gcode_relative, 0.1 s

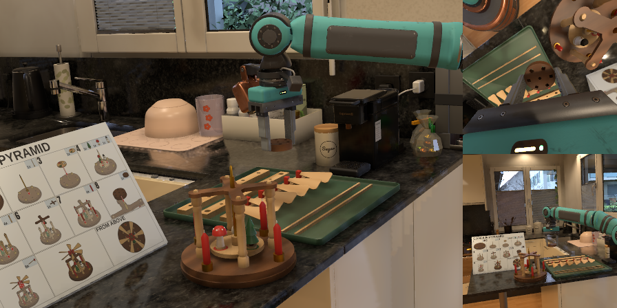R 631 159 1123, 0 0 -100, 46 89 0, 56. Camera 111 1480 1469, 42 -87 -25, -91 -41 -8

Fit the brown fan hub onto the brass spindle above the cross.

G91 G1 X6.1 Y25.0 Z7.4 A0.1 B0.0 C-1.5 S46.3
